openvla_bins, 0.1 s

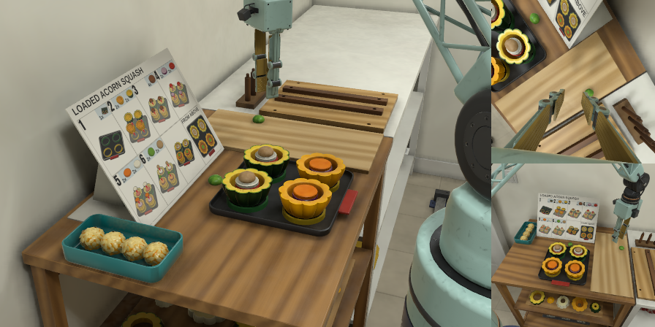R 57 -209 1581, 1 89 45, -46 -40 79, 47. Base. Camera 713, 0 -88 -48

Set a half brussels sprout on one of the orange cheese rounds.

124 132 143 128 128 128 68 128 128 128
